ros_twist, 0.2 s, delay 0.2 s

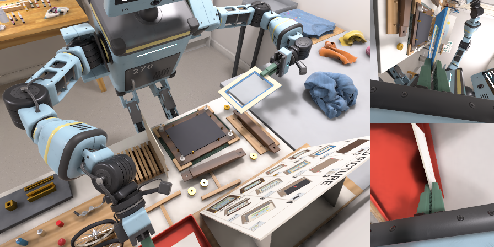R 799 -319 170, 82 1 -57, 57 0 82, 1. L 431 349 159, 1 -96 -27, 1 -27 96, 7. Base. Camera 903 -303 706, -57 33 -75, 52 86 -1

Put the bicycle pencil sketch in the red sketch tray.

right_twist: {linear: {x: -0.001, y: -0.001, z: 0.002}, angular: {x: 0.00, y: 0.00, z: 0.00}}
right_gripper: {position: 0.044}
left_twist: {linear: {x: 0.000, y: 0.000, z: 0.000}, angular: {x: 0.00, y: 0.00, z: 0.00}}
left_gripper: {position: 0.007}
cmd_vel: {linear: {x: 0.000, y: 0.000}, angular: {z: 0.00}}
